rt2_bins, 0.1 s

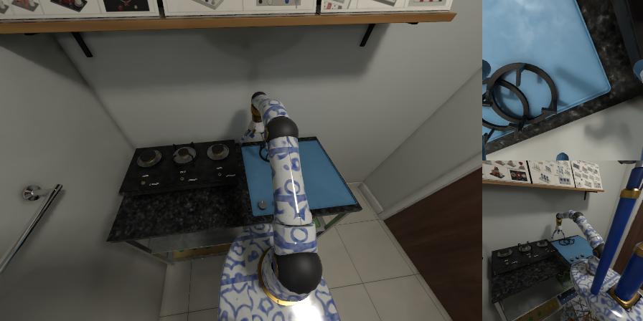R 677 -33 135, 0 -1 -100, 85 53 -1, 142, tips 0 -89 143, 77 44 143, -77 44 143. Base. Camera 17 141 761, 64 -9 -76, -13 -99 0

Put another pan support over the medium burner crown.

0 128 116 126 128 127 105 0 128 128 128 128 128 128 128 128 128 128 128 128
